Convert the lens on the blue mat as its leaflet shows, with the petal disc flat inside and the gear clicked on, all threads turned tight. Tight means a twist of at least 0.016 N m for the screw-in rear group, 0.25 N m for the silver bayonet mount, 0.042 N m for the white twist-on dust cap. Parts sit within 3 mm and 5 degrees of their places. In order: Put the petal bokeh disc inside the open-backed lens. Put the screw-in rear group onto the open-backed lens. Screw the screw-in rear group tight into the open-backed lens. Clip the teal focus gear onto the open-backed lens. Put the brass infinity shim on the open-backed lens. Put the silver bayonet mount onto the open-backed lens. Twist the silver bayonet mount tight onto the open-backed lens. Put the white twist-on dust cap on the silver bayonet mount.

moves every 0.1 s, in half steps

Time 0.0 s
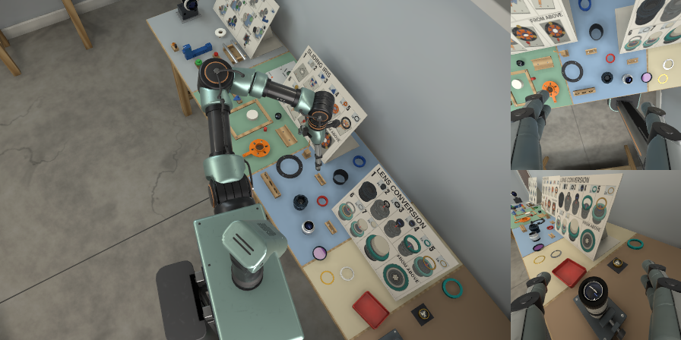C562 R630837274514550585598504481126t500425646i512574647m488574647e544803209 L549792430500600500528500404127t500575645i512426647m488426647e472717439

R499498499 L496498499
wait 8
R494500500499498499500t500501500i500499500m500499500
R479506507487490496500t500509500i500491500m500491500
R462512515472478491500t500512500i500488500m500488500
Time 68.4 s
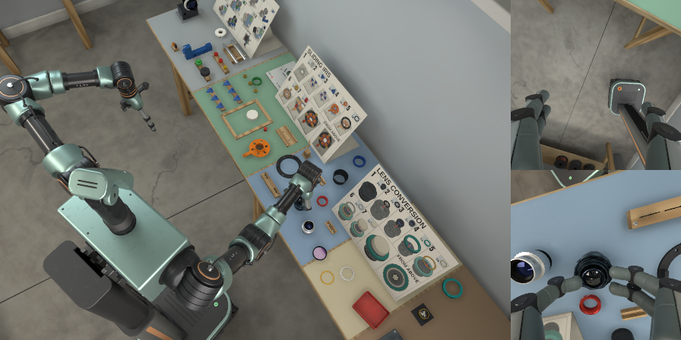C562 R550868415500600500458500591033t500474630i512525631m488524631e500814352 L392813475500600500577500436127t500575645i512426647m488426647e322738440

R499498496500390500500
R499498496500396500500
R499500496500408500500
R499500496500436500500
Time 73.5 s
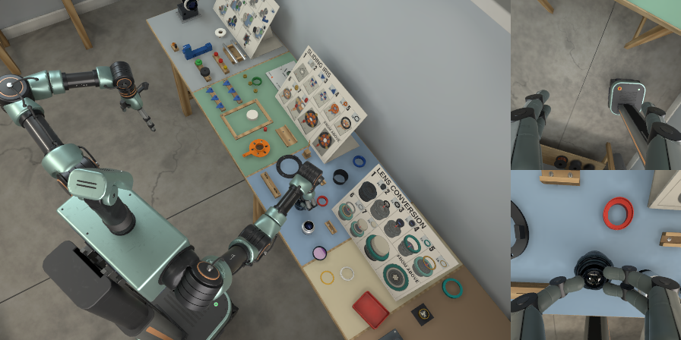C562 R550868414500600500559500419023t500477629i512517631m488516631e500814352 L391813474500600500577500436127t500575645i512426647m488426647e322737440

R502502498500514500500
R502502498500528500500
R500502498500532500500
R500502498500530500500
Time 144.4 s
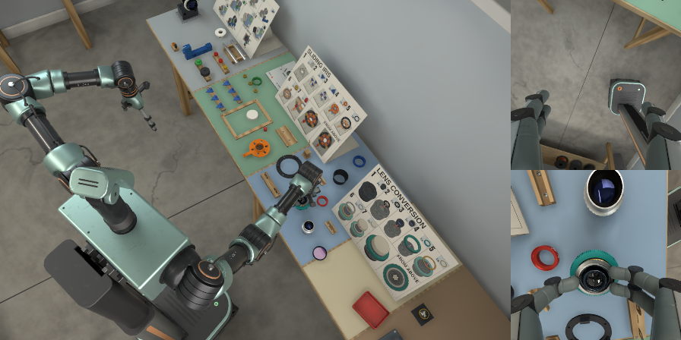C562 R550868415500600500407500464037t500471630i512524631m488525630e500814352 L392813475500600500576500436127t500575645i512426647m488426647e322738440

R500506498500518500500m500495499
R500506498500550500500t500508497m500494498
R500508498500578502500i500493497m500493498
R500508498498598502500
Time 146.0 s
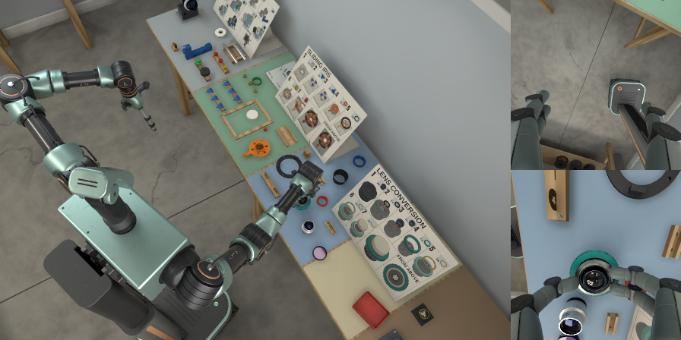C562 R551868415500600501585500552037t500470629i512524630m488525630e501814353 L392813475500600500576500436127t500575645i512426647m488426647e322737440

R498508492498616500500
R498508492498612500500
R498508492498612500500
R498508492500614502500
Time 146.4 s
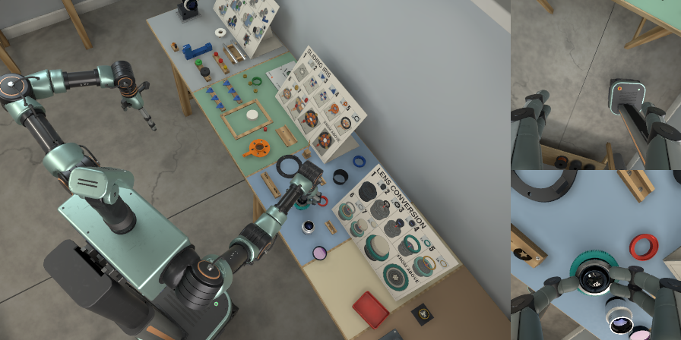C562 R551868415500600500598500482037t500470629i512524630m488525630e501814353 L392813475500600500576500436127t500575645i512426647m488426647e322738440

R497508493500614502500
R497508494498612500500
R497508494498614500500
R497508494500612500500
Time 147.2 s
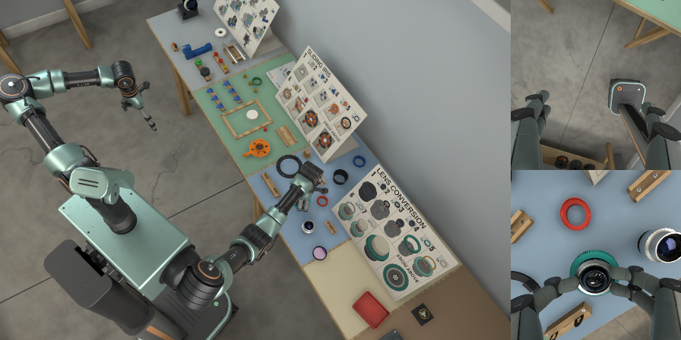C562 R550868414500600500485500401037t500470629i512524630m488525630e501814352 L392813475500600500576500436127t500575645i512426647m488426647e322738440

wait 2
Rt500507498i500494498m500495499
Rt500502499i500498499m500498499
Rt500499500i500501500m500501500
Rt500498500i500502500m500502500
Rt500496500i500504500m500504500
Rt500495500i500505500m500505500
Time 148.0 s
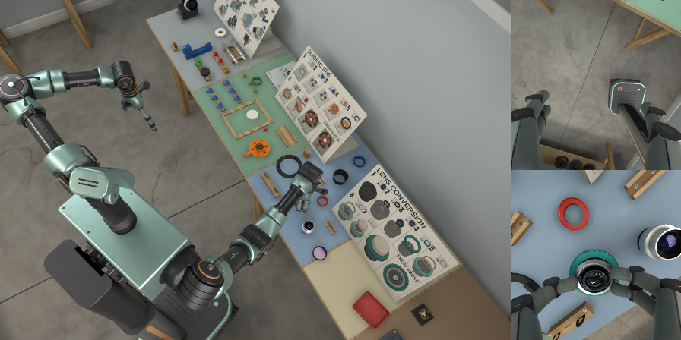C562 R550869414500600500484500401040t500469629i512526630m488527630e500814352 L392813475500600500576500436127t500575645i512426647m488426647e322738440

Rt500496501i500508500m500505500
Rt500498502i500507501
Ri500506501
Rt500502499i500501500
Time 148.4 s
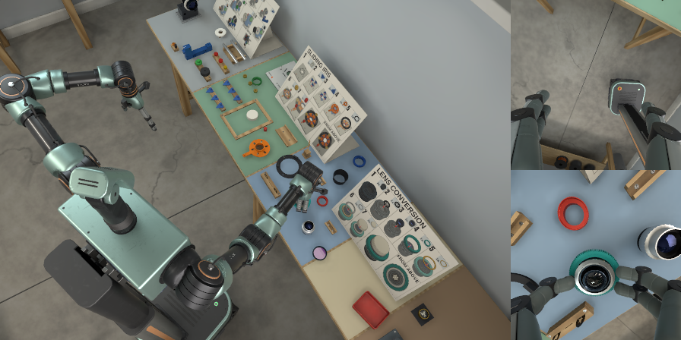C562 R550869414500600500484500401050t500465631i512534631m488531630e500814352 L392813475500600500576500436127t500575645i512426647m488426647e322738440

Rt500502499i500499500
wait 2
R499492496t500501499
R499488496500494500500
R500490498500468500500
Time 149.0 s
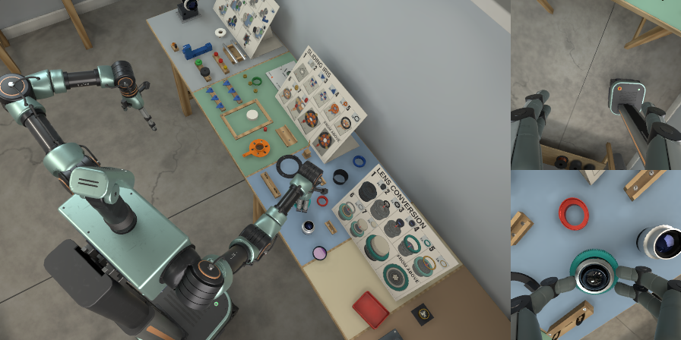C562 R550868414500600500486500401048t500467629i512532631m488531630e500814352 L392813475500600500576500436127t500575645i512426647m488426647e322738440

R502492498500436500500
R502496498500412500500
R502498498502394500500
R500498498502390500500
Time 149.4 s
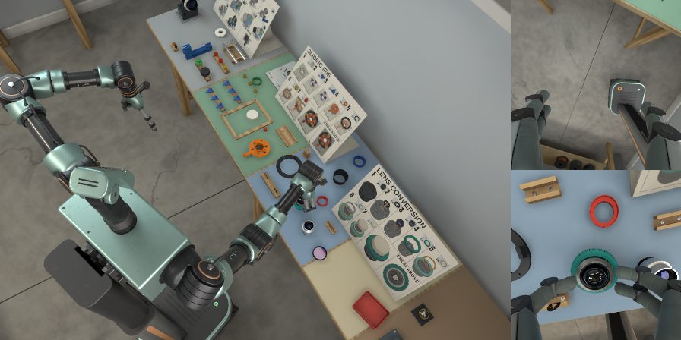C562 R550867415500600500546500411048t500467629i512532631m488531630e501814352 L392813475500600500576500436127t500575645i512426647m488426647e322738440

R499498496500388500500
R500498498500388500500
R502498498500390500500
R502498498500388500500
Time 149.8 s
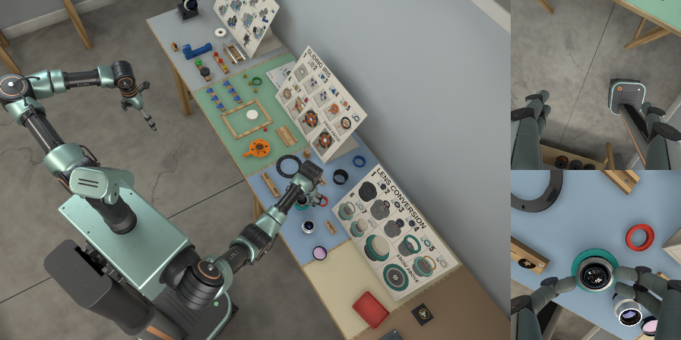C562 R550867415500600500597500475048t500467629i512532631m488531630e501814353 L392813475500600500576500436127t500575645i512426647m488426647e322738440

R500498498502388502500
R500498498502388502500
R500498498500386500500
R500498498500390500500
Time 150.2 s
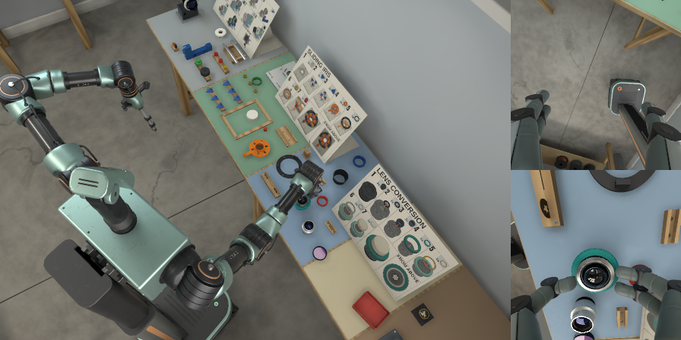C562 R550867415500600500583500556048t500467629i512532631m488531630e501814353 L392813475500600500576500436127t500575645i512426647m488426647e322738440

R500498498500388500500
R499498496502390500500
R498498498502388500500
R499500496500388500500
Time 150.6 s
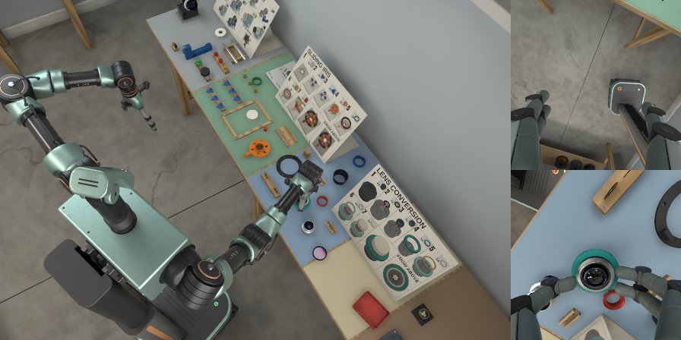C562 R550867415500600500512500599048t500467629i512532631m488531630e500814352 L392813475500600500576500436127t500575645i512426647m488426647e322738440

R499500496500390500500
R499498496500390500500
R499498496500388500500
R499498496500390500500
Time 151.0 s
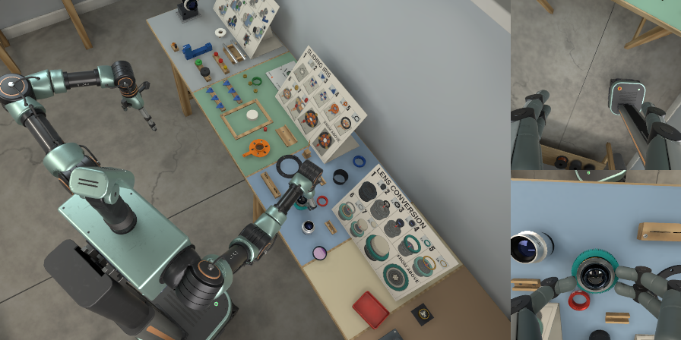C562 R550867415500600500434500576048t500467629i512532631m488531630e500814353 L392813475500600500576500436127t500575645i512426647m488426647e322738440

R499498496500388500500
R499498496500388500500
R499498496500390502500
R499502496500402502500
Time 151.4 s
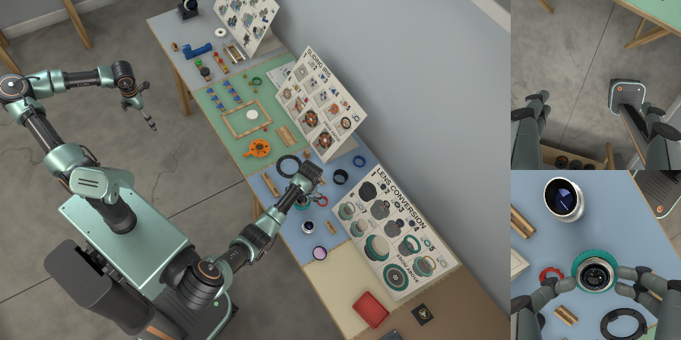C562 R550867415500600500400500501048t500467629i512532631m488531630e500814353 L392813475500600500576500436127t500575645i512426647m488426647e322738440

R502504498502420500500
R500502498502454500500
R499498496500486500500
R499498496
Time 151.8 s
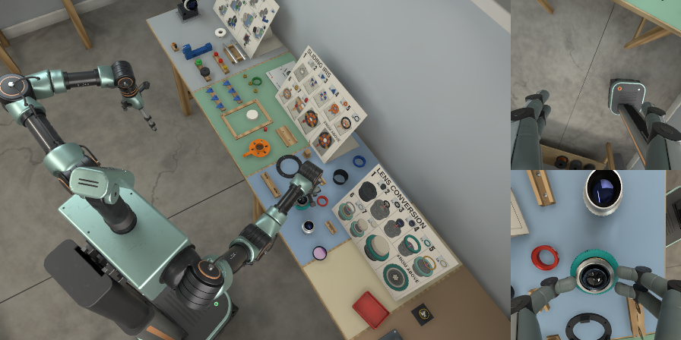C562 R550868414500600500407500464048t500467629i512532631m488531630e500814352 L392813475500600500576500436127t500575645i512426647m488426647e322738440

hold
hold
R500502498
R500504498
hold
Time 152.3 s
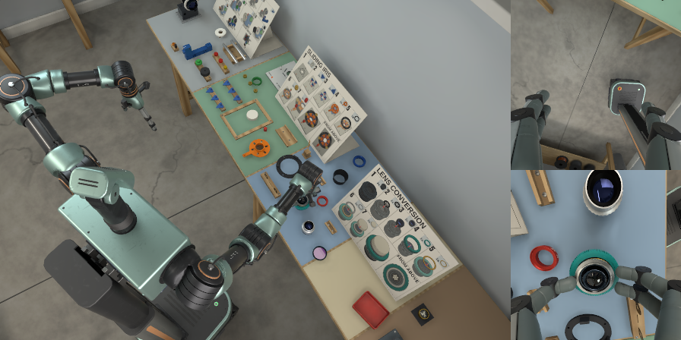C562 R550868415500600500406500465048t500467629i512532631m488531630e500814352 L392813475500600500576500436127t500575645i512426647m488426647e322738440

hold
hold
Rt500504501i500495500m500495501
hold
Rt500503500i500495500m500495500
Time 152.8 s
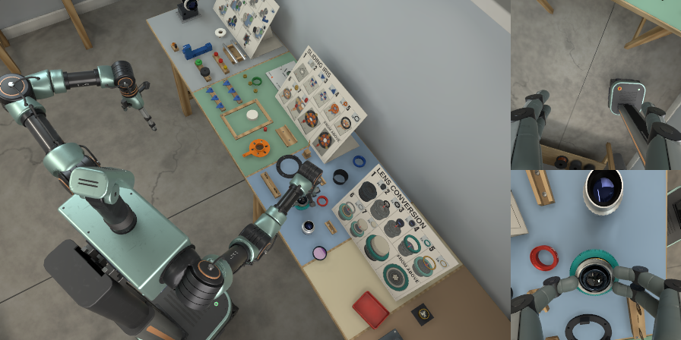C562 R550868415500600500406500465041t500469630i512529631m488527631e500814352 L392813475500600500576500436127t500575645i512426647m488426647e322738440

Ri500495500m500495500
Ri500495500m500495500
Ri500495500m500495500
Ri500499500m500499500
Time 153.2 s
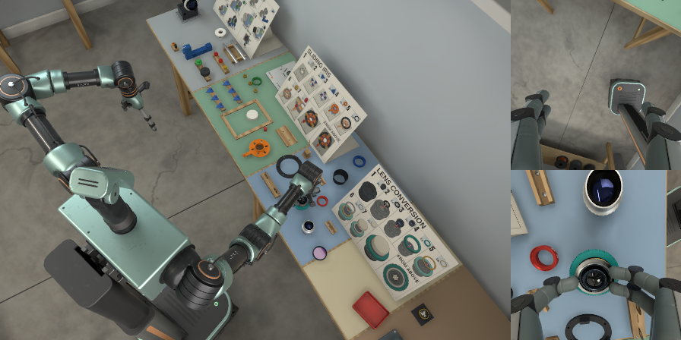C562 R550868415500600500406500465038t500469630i512524631m488524631e500814352 L392813475500600500576500436127t500575645i512426647m488426647e322738440

Rt500504499i500498499m500498499
R502502498t500505498m500498498
R502504498t500506499i500497499m500496499
R499506496500518500500t500505499m500496498
R499508496500548500500
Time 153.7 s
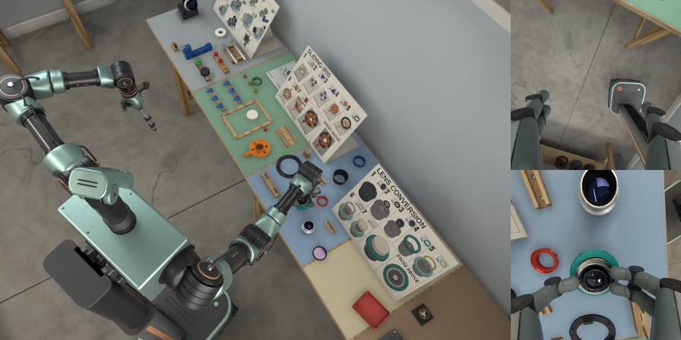C562 R550868415500600500403500475037t500470629i512525631m488525631e500814353 L392813475500600500576500436127t500575645i512426647m488426647e322738440

R500508498500578500500
R500508498500598500500
R500508498500608500500
R500508498500612502500
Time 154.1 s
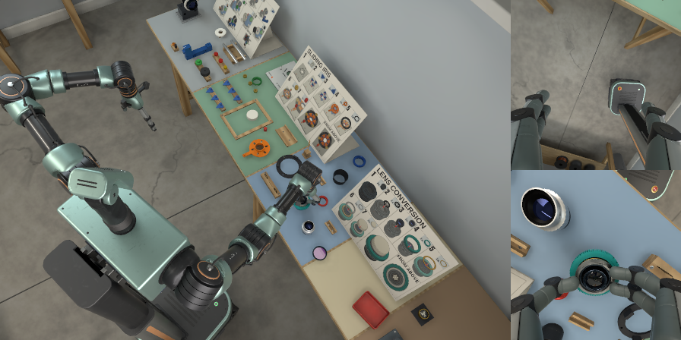C562 R550868415501600500411500546037t500470629i512525630m488525631e500814353 L392813475500600500576500436127t500575645i512426647m488426647e323737440

R499508496500612502500
R501508496498614502500
R501508496498614502500
R501508496500614500500
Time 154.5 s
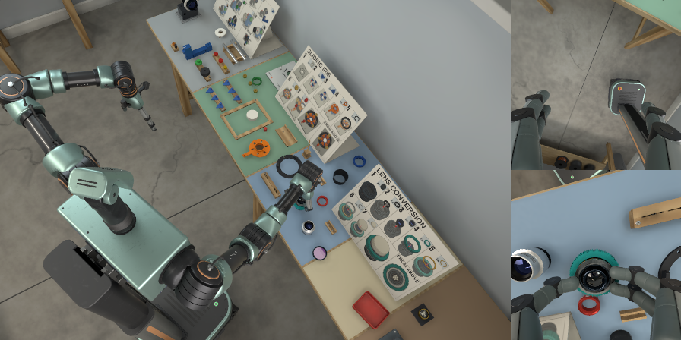C562 R550869415500600500476500597037t500470629i512525630m488525631e501814353 L392813475500600500576500436127t500575645i512426647m488426647e323737440

R501508496500614500500
R499508496500612500500
R499508496500610500500
R499508496500612502500
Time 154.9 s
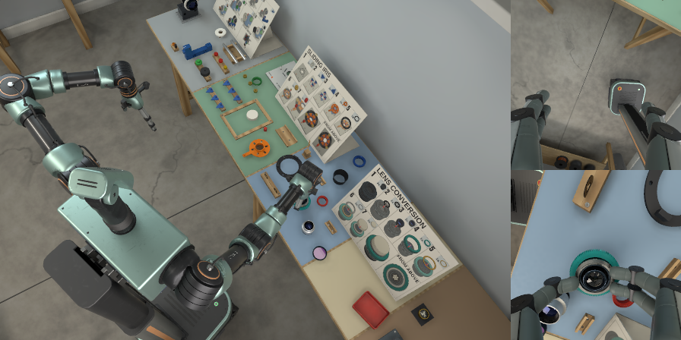C562 R550869415500600500556500583037t500470629i512525630m488525631e501814353 L392813475500600500576500436127t500575645i512426647m488426647e322737440

R499508496500614502500
R499508496498614500500
R499508496498612500500
R499508496500612500500
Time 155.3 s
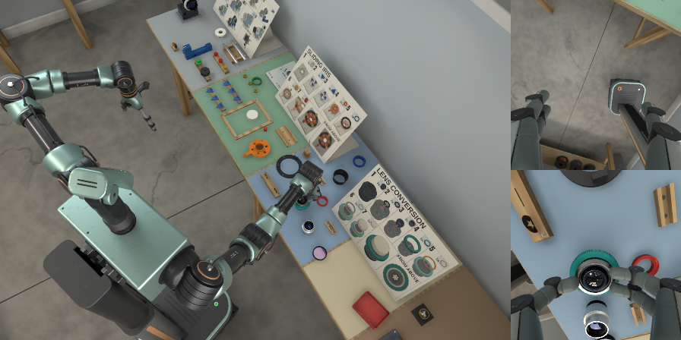C562 R551869415500600500599500513037t500470629i512525630m488525631e501813353 L392813475500600500576500436127t500575645i512426647m488426647e323737440

R499508496500614500500
R499508496500612500500
R499508496500614500500
R499508496500612500500
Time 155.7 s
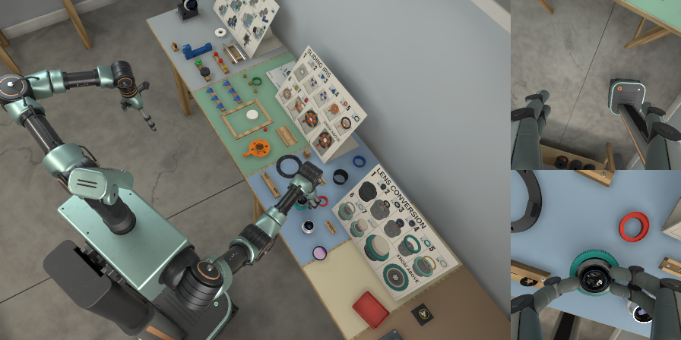C562 R550869415500600500575500434037t500470629i512525630m488525631e501814352 L392813475500600500576500436127t500575645i512426647m488426647e323737440

R499508496498614502500
R499508496498612502500
R499506496498606500500
R499504496500592500500
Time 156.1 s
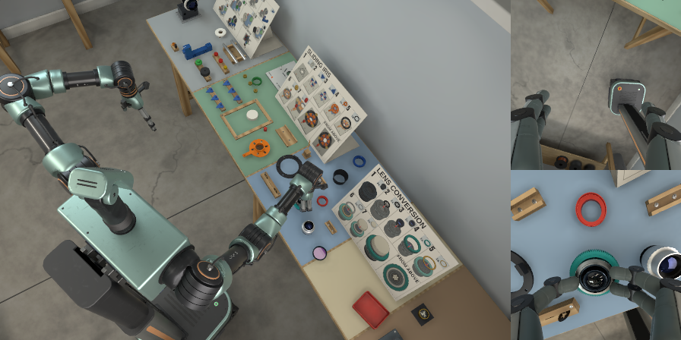C562 R550869414500600500506500400037t500470629i512525630m488525631e501814352 L392813475500600500576500436127t500575645i512426647m488426647e323737440

R499502496500566500500
R499502496500532500500
hold
hold
Rt500503500i500497499m500496499
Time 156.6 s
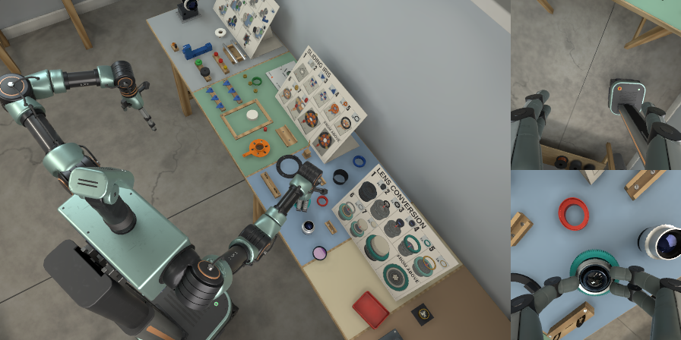C562 R550869414500600500484501401037t500470629i512525631m488525631e500815352 L392813475500600500576500436127t500575645i512426647m488426647e322738440

Rt500501500i500499500m500499500
Rt500499500i500501500m500501500
Rt500498500i500502500m500503500
Rt500496500i500504500m500504500
Rt500495501i500505500m500505500
Rt500497500i500507500m500507500
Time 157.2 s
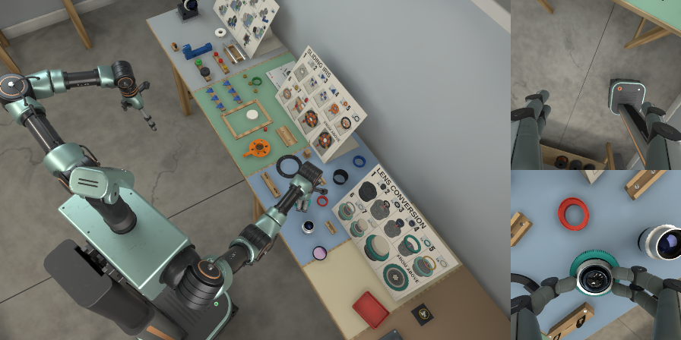C562 R550869415500600500484500401043t500467629i512527630m488527630e500814352 L392813475500600500576500436127t500575645i512426647m488426647e322738440

Ri500507501m500507501
Rm500506501
Rt500500501i500501500m500502500
Rt500501501i500499500m500499500
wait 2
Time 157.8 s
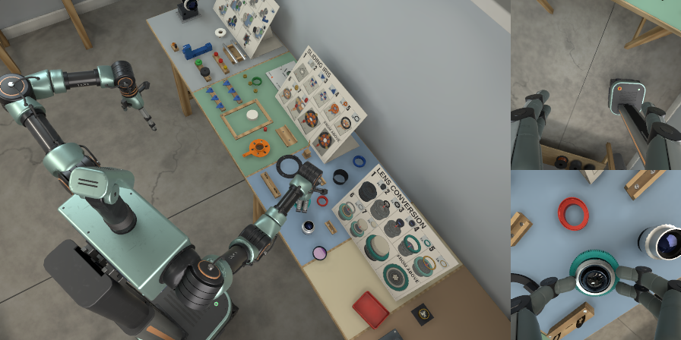C562 R550869414500600500484500401049t500466629i512533631m488533631e500815352 L392813475500600500576500436127t500575645i512426647m488426647e322738440

R499494496
R499488496498494500500
R502488498500466500500
R502492500502436500500
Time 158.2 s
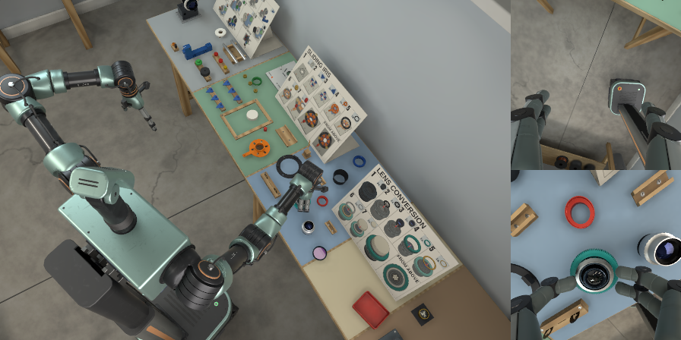C562 R550867414500600500501500400048t500467630i512532631m488532631e500814352 L392813475500600500576500436127t500575645i512426647m488426647e322738440

R500496498500412500500
R500498498500394500500
R502498498500388500500
R502498498502388500500
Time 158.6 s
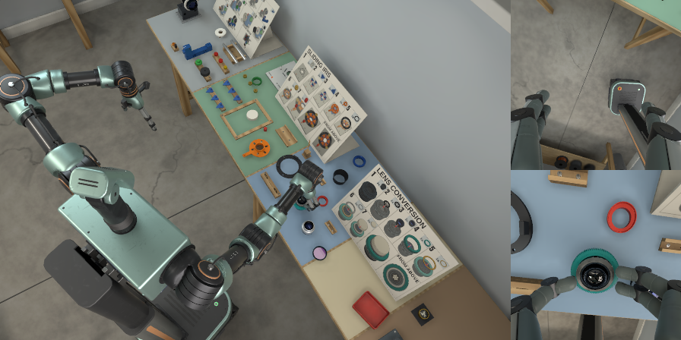C562 R550867414500600500571500430048t500467630i512532631m488532631e500814352 L392813475500600500576500436127t500575645i512426647m488426647e322738440

R502498498502390500500
R500500498500388500500
R500498498500388500500
R500498498500390502500
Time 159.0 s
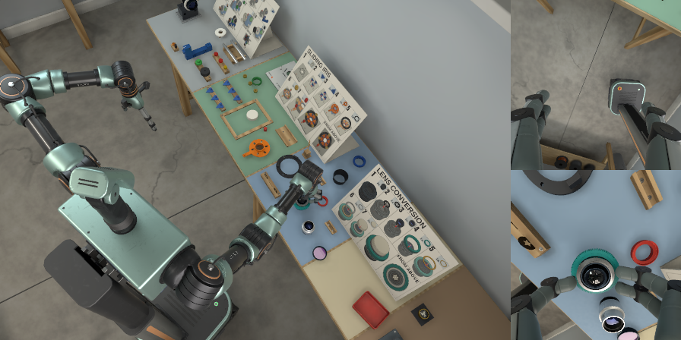C562 R550867415500600500600500507048t500467630i512532631m488532631e500814353 L392813475500600500576500436127t500575645i512426647m488426647e322738440

R500498498500388500500
R500498498502388500500
R500498498500388500500
R499498496500386500500
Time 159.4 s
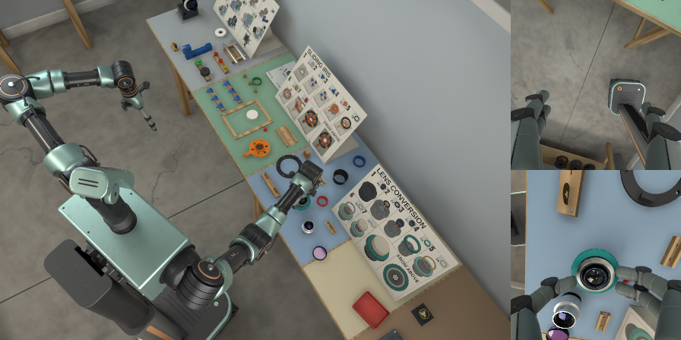C562 R550867415500600500561500579048t500467630i512532631m488532631e501814353 L392813475500600500576500436127t500575645i512426647m488426647e322738440

R500498498500388502500
R499498496500390500500
R500498498502390500500
R497500496500390500500
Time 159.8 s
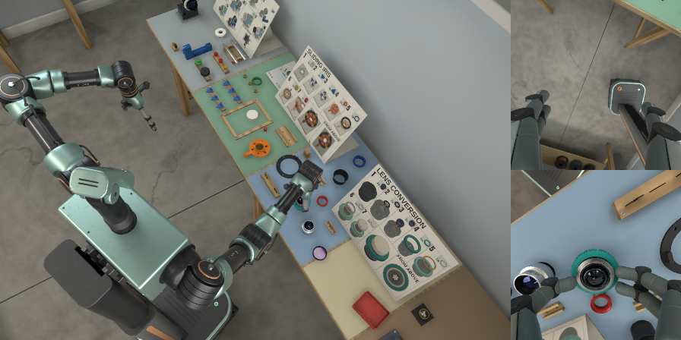C562 R550867415500600500482500598048t500467630i512532631m488532631e500814353 L392813475500600500576500436127t500575645i512426647m488426647e322738440

R499498496500386500500
R499498496500386502500
R499498496500386500500
R499498496502390500500
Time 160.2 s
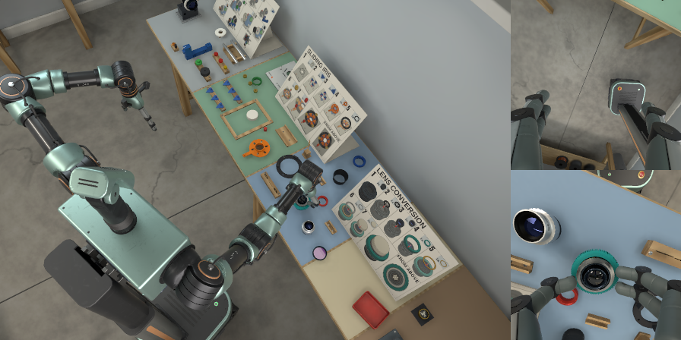C562 R550867415500600500414500551048t500467630i512532631m488532631e500814353 L392813475500600500576500436127t500575645i512426647m488426647e322738440

R499498496502390500500
R501498496500390500500
R499502496500404500500
R500504498500420500500
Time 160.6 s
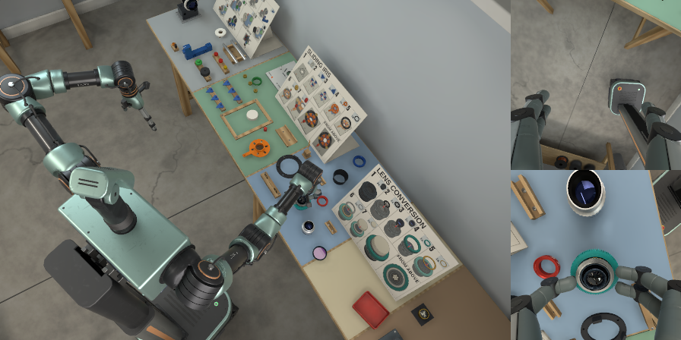C562 R550868415500600500403500478048t500467630i512532631m488532631e500814352 L392813475500600500576500436127t500575645i512426647m488426647e322738440

R500502498500454500500
R500498498500484500500
R499498496
hold
hold
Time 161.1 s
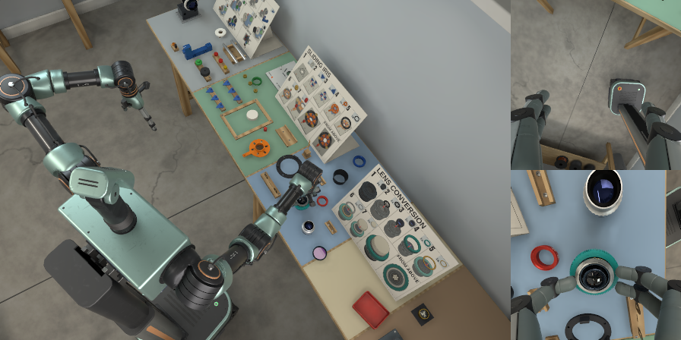C562 R550868415500600500407500464048t500467630i512532631m488532631e500814352 L392813475500600500576500436127t500575645i512426647m488426647e322738440

R502502498
R502504498
hold
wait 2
R499500496t500504500i500495500m500495500
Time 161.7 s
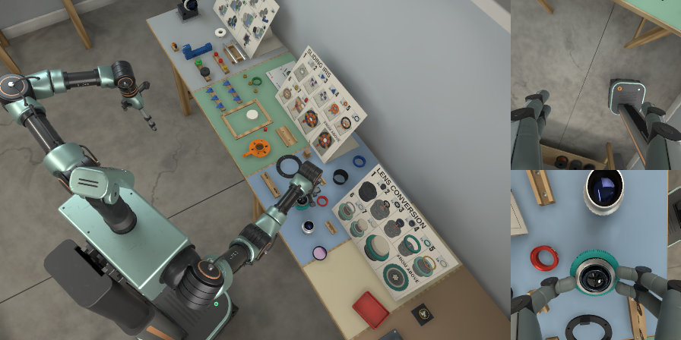C562 R550869415500600500406500465048t500467630i512532631m488532631e500814353 L392813475500600500576500436127t500575645i512426647m488426647e322738440

hold
Ri500495500m500495500
Rt500506500i500499500m500499500
Rt500504499i500497499m500497499
Rt500508497i500494498m500494498
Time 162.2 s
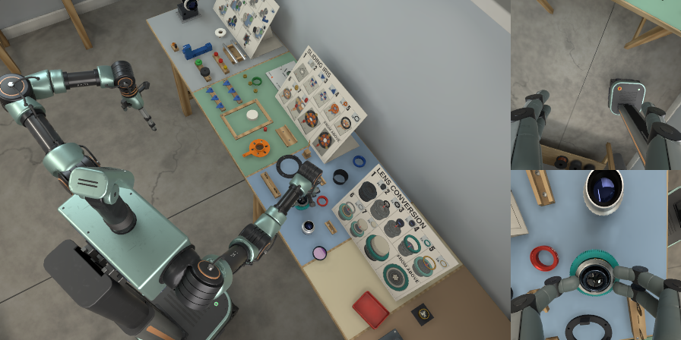C562 R550869415500600500406500465042t500471630i512529631m488529631e500814352 L392813475500600500576500436127t500575645i512426647m488426647e322738440

Rt500504498i500496498m500496498
R499504496
R500506498500518500500t500505498i500495498m500495498
R500508498500550500500
R500508498500580500500
